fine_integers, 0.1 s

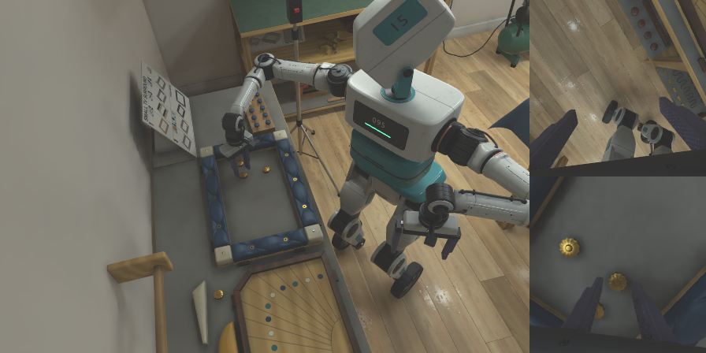R 422 -417 40, 1 0 -100, 100 1 1, 46. L 327 309 177, 0 0 -100, 60 -80 0, 128. Base. Camera 963 508 1242, -37 -53 -76, -74 66 -10
42219,-41692,4005,22090,22266,37,4628,32667,30906,17705,-29814,-9895,46,12800,0,0,0

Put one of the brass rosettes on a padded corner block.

42186,-41589,2428,22099,22274,20,4628,32668,30900,17706,-29815,-9893,47,12800,0,-4,-2
